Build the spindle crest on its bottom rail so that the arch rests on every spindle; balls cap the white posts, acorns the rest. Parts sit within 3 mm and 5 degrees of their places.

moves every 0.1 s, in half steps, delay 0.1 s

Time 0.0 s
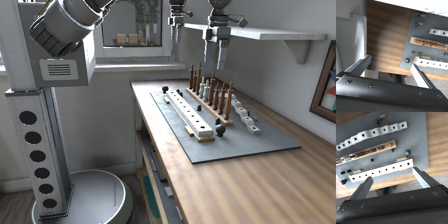C524 R541539444500600500520500402110e494459403 L512533573500600500520500402110e451456588

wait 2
B500500498
B500500496
B500500494
B500500492
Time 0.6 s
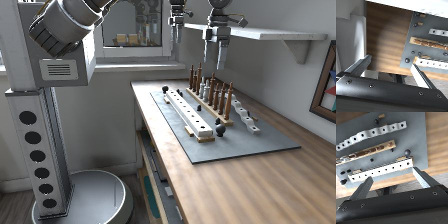C524 R540539443500600500519500402110e493459402 L513533571500600500519500402110e452456588

B500500491
B500500489
B500500488
B500500486
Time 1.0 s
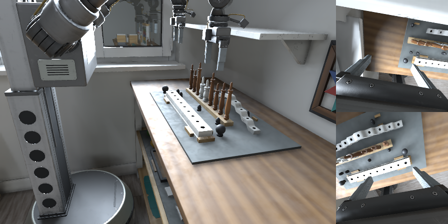C524 R539539438500600500516500401110e491459399 L516533567500600500516500401110e455456586

B500500485
B500500484
B500500484
B500500483
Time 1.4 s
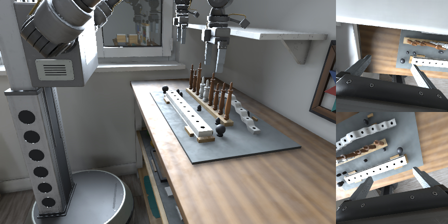C524 R537539432500600500512500401110e487459394 L520533562500600500512500401110e460456582

B500500482
B500500482
B500500482
B500500482
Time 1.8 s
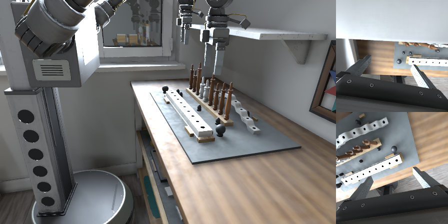C524 R535539423500600500506500400110e483459389 L524533554500600500506500400110e466456578

B500500482
B500500483
B500500483
B500500484
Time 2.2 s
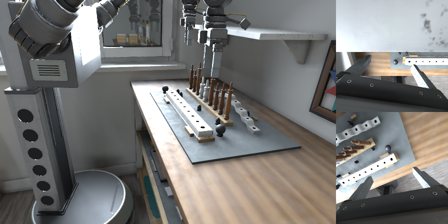C524 R532539416500600500502500400110e478459384 L528533548500600500502500400110e471456574

B500500485
B500500486
B500500488
B500500489
